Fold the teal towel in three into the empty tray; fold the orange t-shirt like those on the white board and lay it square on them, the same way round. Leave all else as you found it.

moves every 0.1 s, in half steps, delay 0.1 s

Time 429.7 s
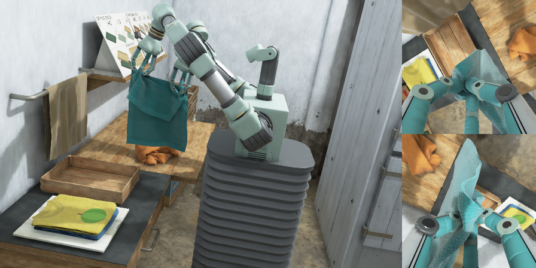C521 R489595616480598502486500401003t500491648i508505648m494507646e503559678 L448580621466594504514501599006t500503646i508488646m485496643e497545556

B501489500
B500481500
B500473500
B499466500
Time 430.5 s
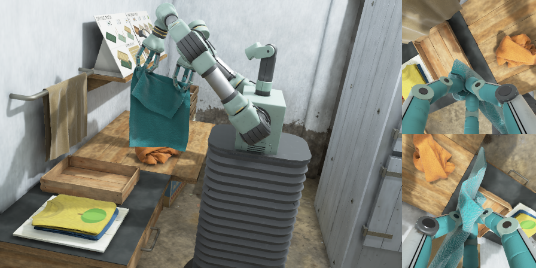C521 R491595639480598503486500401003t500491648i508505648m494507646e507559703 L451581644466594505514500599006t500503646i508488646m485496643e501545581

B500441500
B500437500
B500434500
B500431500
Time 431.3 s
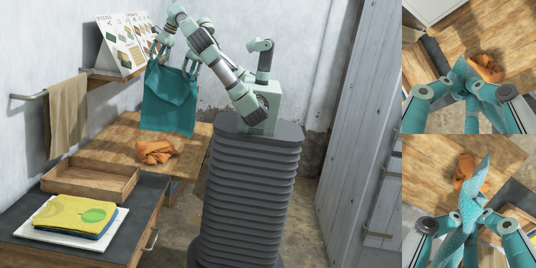C521 R499595693480598503486500401003t500491648i508505648m494507646e515559758 L459581699466594505514500599006t500503646i507488646m485496643e509545636

B500429500
B500431500
B500433500
B500436500
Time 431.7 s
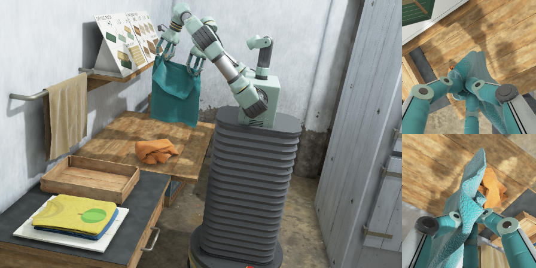C521 R503595719480598503486500401003t500491648i508505648m494507646e518559780 L463580725466594504514500599006t500503646i507488646m485496643e512545658

B500439500
B500443500
B500448499
B500453499
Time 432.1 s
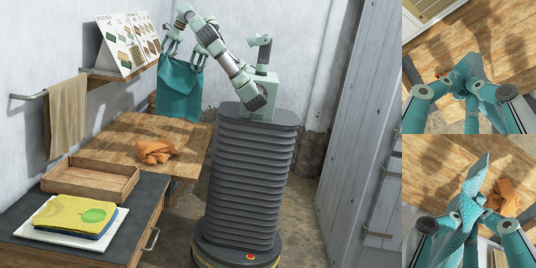C521 R507595747480598503486500401003t500491648i508505648m494507646e522559810 L467580752466594504514500599006t500503646i507488646m485496643e516545688

B500458500
B500464501
B500471500
B500478500
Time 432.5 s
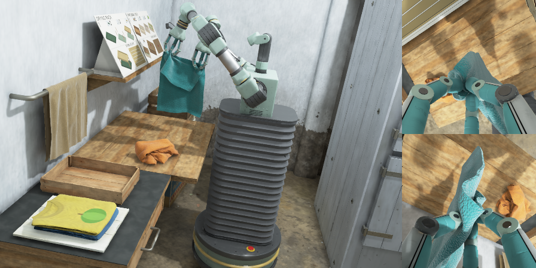C521 R509595761480598503486500401003t500491648i508505648m494507646e524559823 L469580766466594504514501599006t500503646i507488646m485496643e518545701

B500485500
B500491500
hold
hold
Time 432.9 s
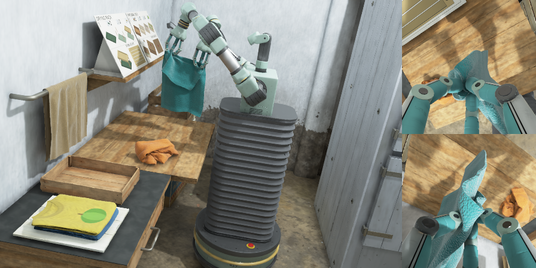C521 R510595766480598503486500401003t500491648i508505648m494507646e525558830 L469580772466594504514500599006t500503646i508488646m485496643e519545707

hold
hold
hold
hold
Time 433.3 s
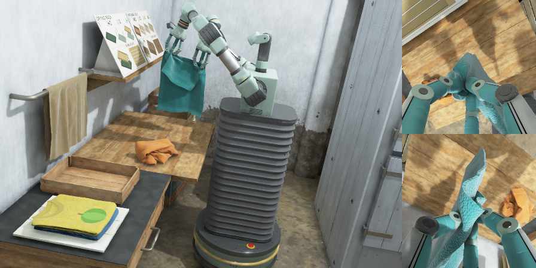C521 R510595765480598503486500401003t500491648i508505648m494507646e525558830 L469580771466594505514500599006t500503646i508488646m485496643e519545708

R503498500
R503498500
hold
hold
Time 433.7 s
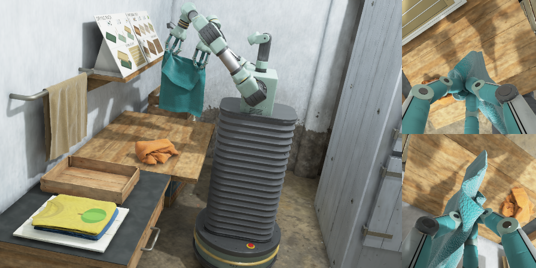C521 R510595766480598503486500401003t500491648i508505648m494507646e525559830 L469580771466594505514500599006t500503646i508488646m485496643e519545708

hold
hold
hold
hold
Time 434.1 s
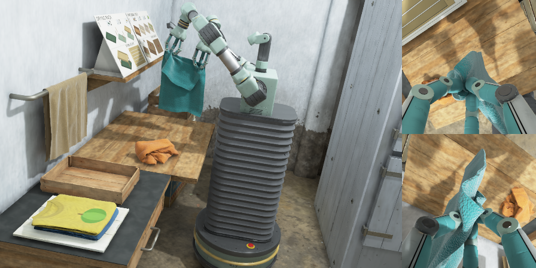C521 R510595766480598503486500401003t500491648i508505648m494507646e525559830 L469580771466594505514500599006t500503646i508488646m485496643e519545708

hold
hold
hold
hold
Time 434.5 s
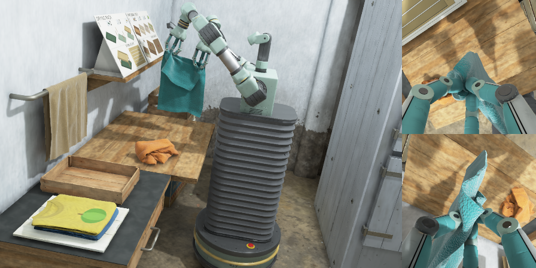C521 R510595766480598503486500401003t500491648i508505648m494507646e525559830 L469580771466594505514500599006t500503646i507488646m485496643e519545708

hold
hold
hold
hold
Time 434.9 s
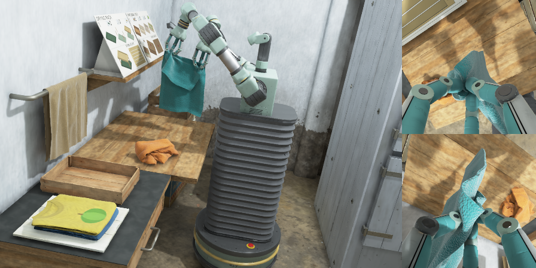C521 R510595766480598503486500401003t500491648i508505648m494507646e525559830 L469580771466594505514500599006t500503646i507488646m485496643e519545708

hold
hold
hold
hold
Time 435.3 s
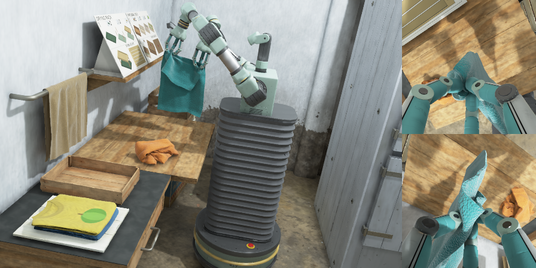C521 R510595766480598503486500401003t500491648i508505648m494507646e525559830 L469580771466594505514500599006t500503646i507488646m485496643e519545708

hold
hold
hold
hold
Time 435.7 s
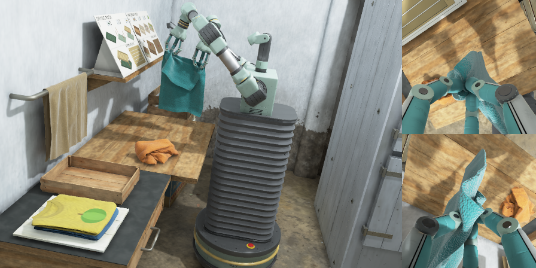C521 R510595766480598503486500401003t500491648i508505648m494507646e525559830 L469580771466594505514500599006t500503646i507488646m485496643e519545708

hold
hold
hold
hold
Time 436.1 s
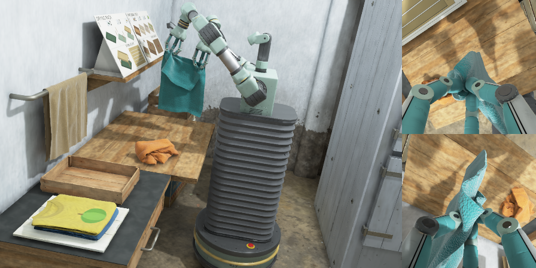C521 R510595766480598503486500401003t500491648i508505648m494507646e525559830 L469580771466594505514500599006t500503646i507488646m485496643e519545708

hold
hold
hold
hold
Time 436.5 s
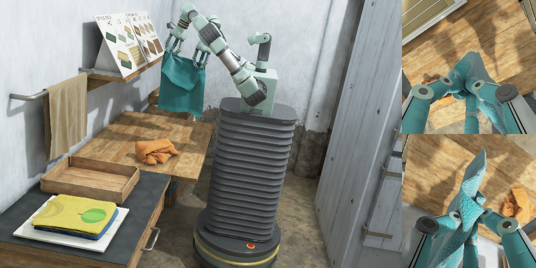C521 R510595766480598503486500401003t500491648i508505648m494507646e525559830 L469580771466594505514500599006t500503646i507488646m485496643e519545708

hold
hold
hold
R503504489 L501506489
R502512479 L500514479
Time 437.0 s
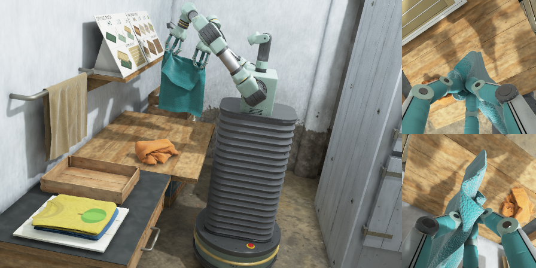C521 R510595766480598503486500401003t500491648i508505648m494507646e525559830 L469581771466594505514500599006t500503646i507488646m485496643e519545707

R499520469 L496520469500500497500
R497524464500500497500 L495522464
R496526463 L493524463500500497500
R499528463499500496500 L495526462500500497500
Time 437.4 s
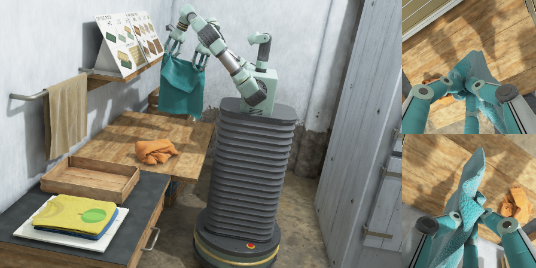C521 R509599760481598503486500401003t500491648i508505648m494507646e522561824 L468585766467594505514500599006t500503646i507488646m485496643e517547701

R499530463 L495530462
R499530460 L495532462500500497500
R499532460500500497500 L495532462500500497500
R498534459 L495534459
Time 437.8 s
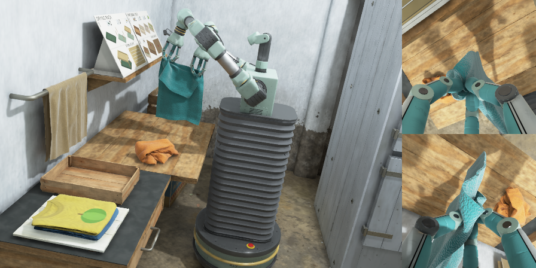C521 R507604753483598503486500401003t500491648i508505648m494507646e519565818 L467590759469595505514500599006t500503646i507488646m485496643e515550694

R498538459499500496500 L495536459499500496500
R498538459 L495538459
R499540457499500496500 L493538457499500496500
R498540456499500496500 L494540454
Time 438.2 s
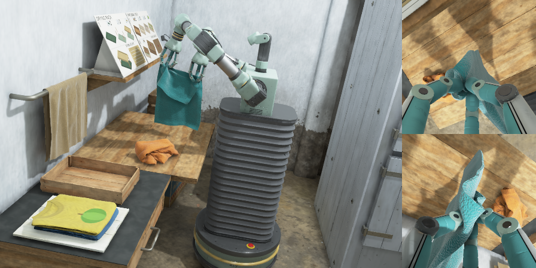C521 R506611746485599502486500401003t500491648i508505648m494507646e516570811 L466597752471596505514500599006t500503646i507488646m485496643e513554686

R498542453499500496500 L495540453500500497500
R498544453499500496500 L495542453500500497500
R499544457m530480473 L496542457499500496500
R500544465499500496500 L497544464
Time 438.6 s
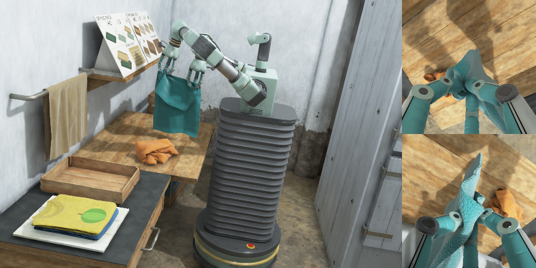C521 R505618738487599502486500401003t500491648i508505648m494507646e515575805 L464604744473596505514499599006t500503646i507488646m485496643e513558680

R502546479 L500544479497500497500
R503546492 L500544494
R505546514499500499500 L504544513
R508544533 L504542531500500500500
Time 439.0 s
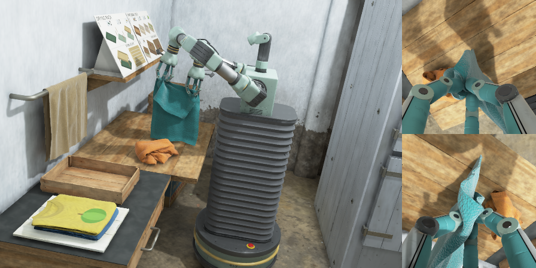C521 R505628733489599502486500401003t500491648i508505648m494507646e512582802 L464614739475597503514500599006t500503646i507488646m485496643e510563676

R511544550 L509544549
R513546559 L510546558
R511550563 L511548563501500499500
R513554564500500497500 L510550561500500497500
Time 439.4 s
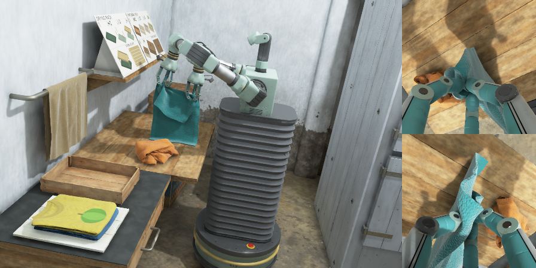C521 R505635740489599501486500401003t500491648i508505648m494507646e510587808 L465621746476597503514500599006t500503646i507488646m485496643e507566680

R513558564e490560563 L510554564500500494500
R513560564502500496500 L510558564500500494500
R513564567502500496500 L510562567500500494500
R514564569500500494500 L510562567499500496500
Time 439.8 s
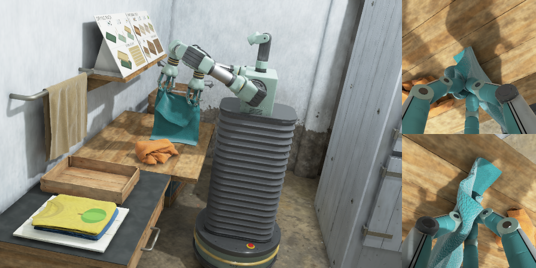C521 R507647753491600501486500401003t500491648i508505648m494507646e508599822 L466633758479598503514500599006t500503646i507488646m485496643e501573691

R514564569 L513562567497500494500
R514564569 L513562567499500493500
R514562566500500497500 L511560566
R513560561499500496500 L510558561500500494500
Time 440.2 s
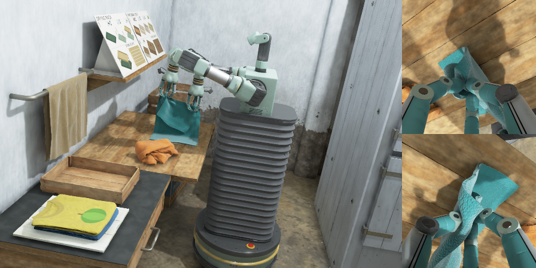C521 R509659765493600501486500401003t500491648i508505648m494507646e510609834 L468645770483599502514500599006t500503646i507488646m485496643e497580703

R510554556 L510556558
R510552553500500497500 L509554557500500497500
R511550550500500497500 L510552556500500497500
R509548549502500496500 L509548554
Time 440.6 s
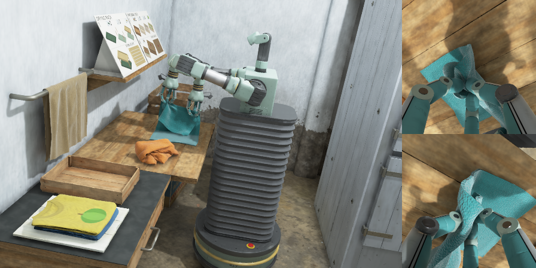C521 R510668773495600500486499401003t500491648i508505648m494507646e512615842 L470654780486599502514500599006t500503646i507488646m485496643e495585711

R509544546 L509548551500500497500
R508540541500500497500 L509544549
R508538539 L509544546500500497500
R507536537500500497500 L508542544
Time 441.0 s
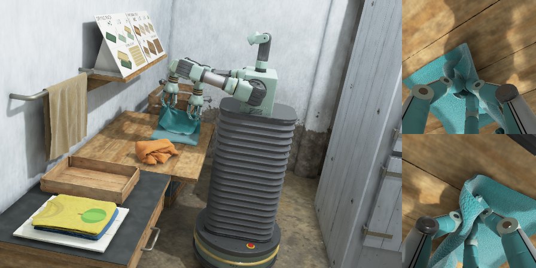C521 R512677783497600500486500401003t500491648i508505648m494507646e517622853 L471664791488599502514500599006t500503646i507488646m485496643e495593723

R507534534500500497500 L508538541
R507532531 L508536539501500499500
R507530529 L508532536
R506526524 L507532534500500497500
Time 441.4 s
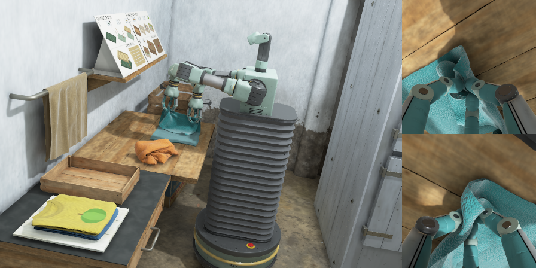C521 R513684789499600500486500401002t500491648i508505648m494507646e521626859 L472672798489599502514500599006t500503646i507488646m485496643e496599731

R506524522500500497500 L506528530
R505520520 L505524526
R504512513 L504514516
hold
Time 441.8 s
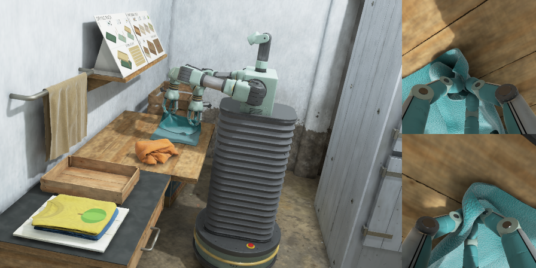C521 R513689794500600500486500401002t500491648i508505648m494507646e524628863 L473677804490600501514500599006t500503646i507488646m485496643e497603737

L503500500
R503498497 L503498497
hold
hold
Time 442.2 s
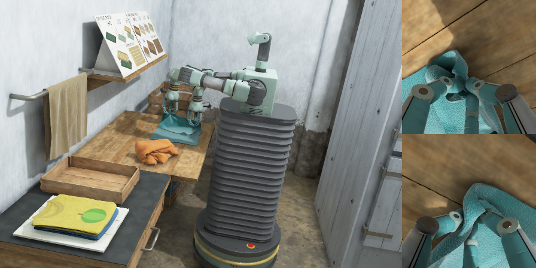C521 R513689794500600500486500401002t500491648i508505648m494507646e524628863 L473678805490599502514500599006t500503646i507488646m485496643e497604737

Ri465479469m529480474 Lt500476483m527510483
Rt500518487i476485479m519486483 Lt500487489i483518484m519506489
Rt500497496i498498494m498498496 Lt500508498i501507496m504497499
Rt500483499i515508498m483507500 Lt500521501i516499501m492490503
Rt500481500i518510499m480509502 Lt500523501i518496502m491486504
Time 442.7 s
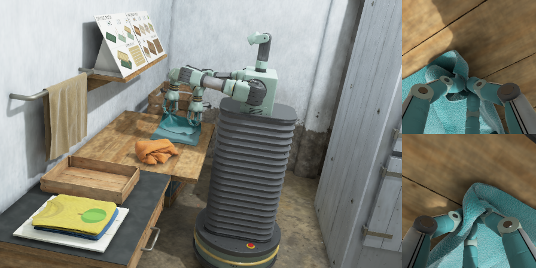C521 R513689794500600500486500401006t500487646i509505646m493506644e524628863 L473678805490599502514500599010t500509645i510491644m483497643e497603737

Rt500482501i518510501m481509503 Lt500520501i517493502m490489503
Rt500494500i508505501m492504501 Lt500508500i507496501m495496501
Lt500501500i501499500m499500500
Rt500502500i499500500
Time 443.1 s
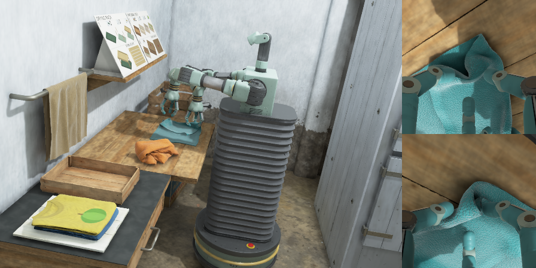C521 R513689794500600500486500401044t500469646i526515646m474515647e524628863 L473678805490599502514500599044t500531646i526485646m474485647e497603737

Ri499499500
Rt500501500
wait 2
Rt500502499i497498499m503498499
Rt500505499i493496498m508496498 L502496496
R501496499t500506498i492496497m508495497
Rt500504499i495497498m505497498 L503494497
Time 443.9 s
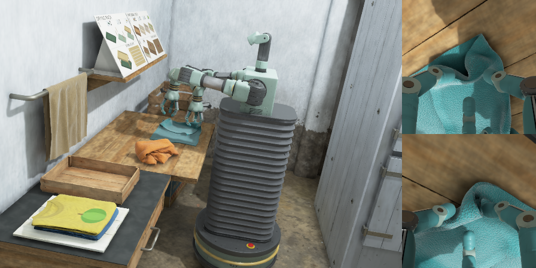C521 R513689794500600500486500401034t500474645i521512645m479512645e524628863 L473678805490599502514500599042t500529646i525486646m475486647e497603737

R500494497t500502500i498499500m501499500
Rt500500501i501501501m499501501
Rt500499501i502501502m498501502 L501496499
R503494497 L500494497
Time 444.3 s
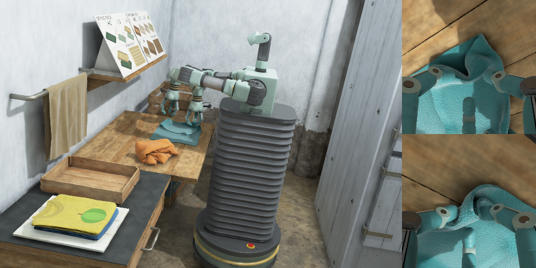C521 R513689794500600500486500401028t500477645i518510644m481511644e524628863 L473678805490599502514500599042t500529646i525486646m475486647e497603737

R503488497 L502490496
R503480497 L502484496
R502466496 L502474496
R502454496i501500500m499500500 L502464496
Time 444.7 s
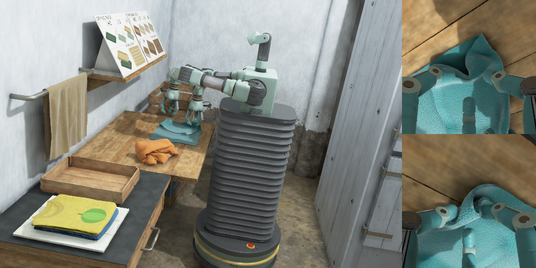C521 R513687794500600500486500401031t500476646i520511646m480512646e523626863 L473676805490599502514500599042t500529646i525486646m475486647e497602737

R500440494 L502454493
R502434493i501501500 L503450492
R502432490 L502450490
R501438489t500495501i504503501m496503501 L502456490
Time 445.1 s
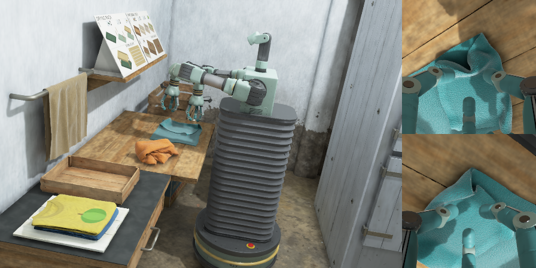C521 R513676793500600500486500401032t500476646i521512646m479512646e522619862 L473668804490599502514500599042t500529646i525486646m475486647e498596736

R501450489 L501466489
R501462489 L501478486
R501474483t500499500 L499488482499500499500
R501482477 L498494474
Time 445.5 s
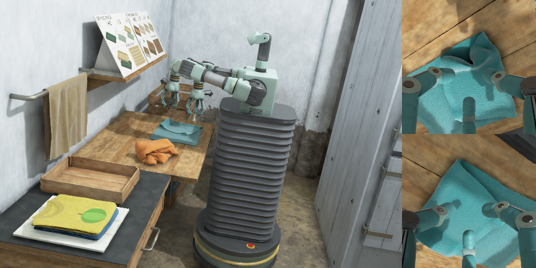C521 R513669792500600500486500401040t500471647i524514647m476514647e521615861 L473663803490599502514500599042t500529646i525486646m475486647e498594734

R501488469 L496496466500500497500
R502488460 L493498457500500497500
R502490452 L492498447
R501490445 L491498440500500497500
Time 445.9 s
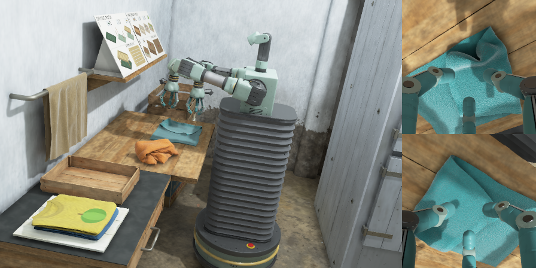C521 R513666787500600500486500401041t500471646i524514647m475514647e518614856 L472663797491600501514500599042t500529646i525486646m475486647e496593729

R501492439 L489498432
R500490435 L488498427500500497500
R502492431 L486500423e489508434
R500492426 L487500420
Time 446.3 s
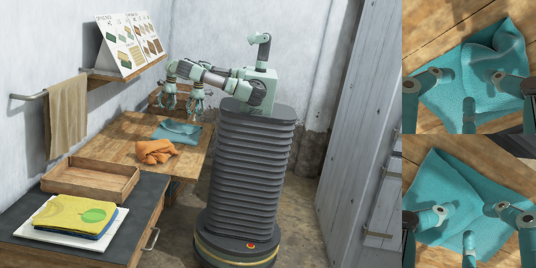C521 R513665777500600500486500401041t500471646i524514647m475514647e513613846 L469663786493600501514500599042t500529646i525486646m475486647e494592719

R502494425 L485502416499500499500
R502496422 L484500414499500499500
R502496422 L484500414499500496500
R503498427 L487500420
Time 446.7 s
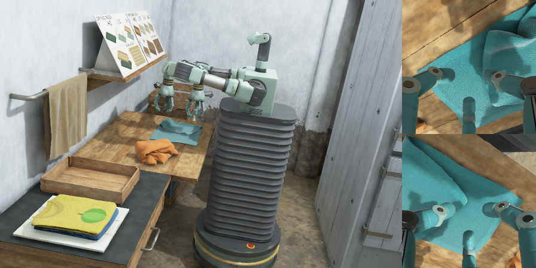C521 R512664762500600500486500401041t500471646i524514647m475514647e508613829 L466664769494600501514500599042t500529646i525486646m475486647e493592702

R502498449 L493502444
L497500473
L502498496
hold
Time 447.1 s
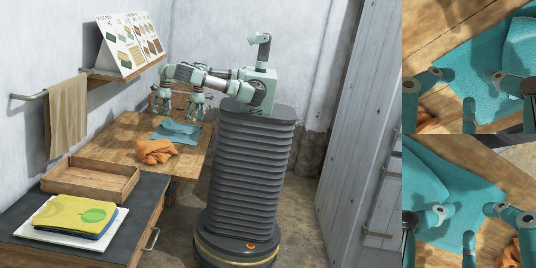C521 R512664753500600501486501401041t500471646i524514647m475514647e507613822 L464664760495600501514499599042t500529646i525486646m475486647e494592696

hold
hold
hold
hold
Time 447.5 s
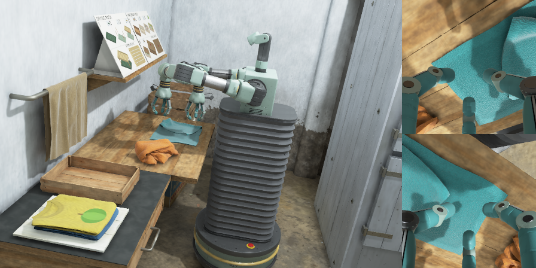C521 R512664753500600500486500401041t500471646i524514647m475514647e507613822 L464664760495600501514500599042t500529646i525486646m475486647e494592696

L501496501
L501496504
hold
hold
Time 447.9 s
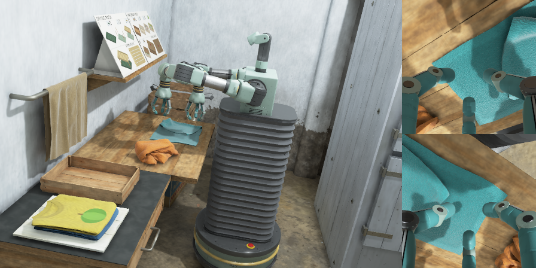C521 R512664753500600500486500401041t500471646i524514647m475514647e507613822 L464664760495600501514500599042t500529646i525486646m475486647e494592696

L503498500
hold
R503500497 L502502496
R502508490 L501508489
R502518482 L498518480
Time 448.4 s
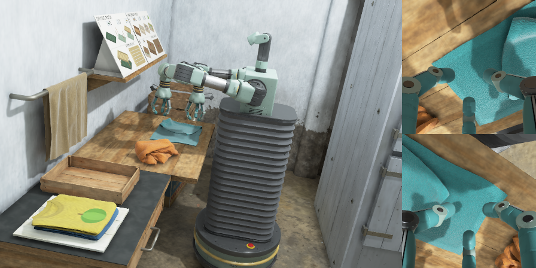C521 R512664753500600500486500401041t500471646i524514647m475514647e507613822 L464664760495600501514500599042t500529646i525486646m475486647e494592696

R501530472 L496528471499500499500
R502536466 L493538463
R500544462 L492542459500500497500
R500546459 L491546454500500497500
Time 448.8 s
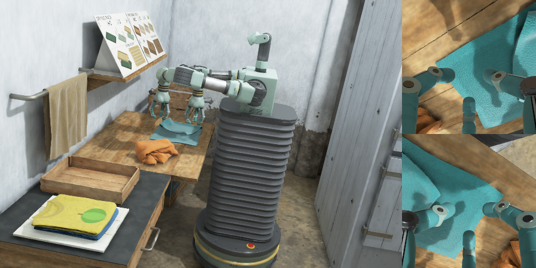C521 R512671747500600500486500401041t500471646i524514647m475514647e507618816 L462671754496600500514500599042t500529646i525486646m475486647e494596691

R502550458 L491550454500500497500
R502550460 L492550459500500497500
R502550466 L493550463500500497500
R500546473 L496546471
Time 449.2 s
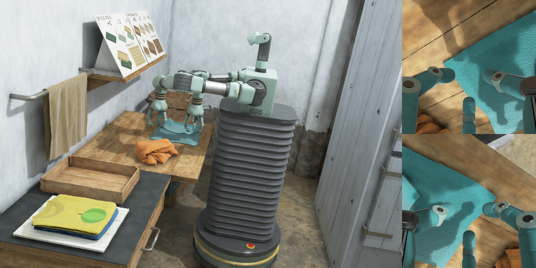C521 R512681740500600501486501401041t500471646i524514647m475514647e508624809 L461681746499600501514499599042t500529646i525486646m475486647e494602686

R502544482 L497544479499500499500
R501540489 L499540487499500499500
R502536493 L500536492
R502532496 L502532496
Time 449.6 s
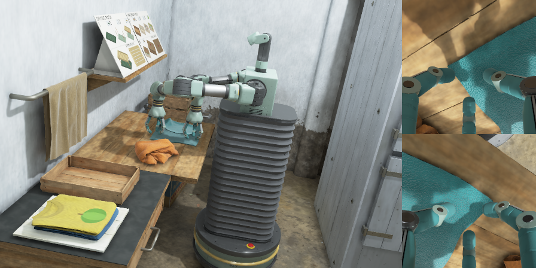C521 R512688737500600501486500401041t500471646i524514647m475514647e509628807 L460688743500600500514500599042t500529646i525486646m475486647e494606685

R503528497 L502528496
R501524499 L503522497500500500500
R503518500 L501516499
R503512500 L503512500
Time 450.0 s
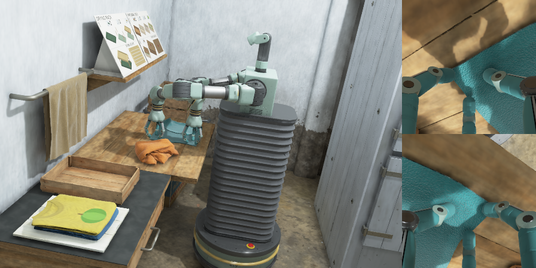C521 R512693736500600500486500401041t500471646i524514647m475514647e510632806 L460693742500600500514500599042t500529646i525486646m475486647e494610685

R503508500 L503510500
R501504501
hold
R501502501 Li499500500m501500500
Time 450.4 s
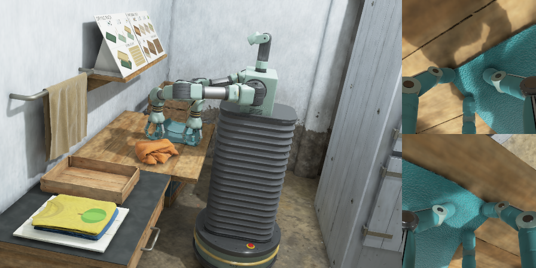C521 R512695736500600500486500401041t500471646i524514647m475514647e510634806 L460695742500600500514500599042t500529646i525486646m475486646e494611685

Ri501500500 Lt500496499i495503498m505503498
Lt500494498i492504497m508504497
Ri501501500 Lm507504498
Rm499501500 L501500501i497502499m504502499
Rt500505500i496498500m504498500 Lt500493498i492505497m509505497
